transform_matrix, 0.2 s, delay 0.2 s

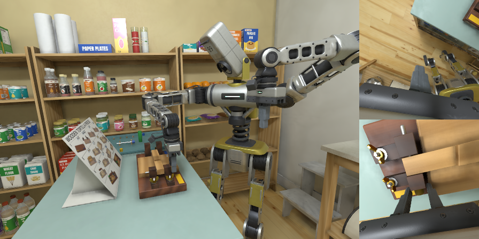R 434 -149 72, 1 -1 -100, -65 -76 0, 34. L 380 200 287, 0 0 -100, -48 -88 0, 0. Base. Camera 1028 321 439, -80 -57 -20, -57 82 -4
right matrix: 0.761 -0.649 0.005 0.434 -0.649 -0.761 -0.005 -0.149 0.008 0.001 -1.000 0.072; gripper: 0.034
left matrix: 0.880 -0.476 0.000 0.380 -0.476 -0.880 0.002 0.200 -0.001 -0.002 -1.000 0.287; gripper: 0.000
base: 0.000 0.000 0.000

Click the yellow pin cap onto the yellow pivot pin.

right matrix: 0.699 -0.708 0.101 0.454 -0.710 -0.704 -0.014 -0.188 0.081 -0.062 -0.995 0.119
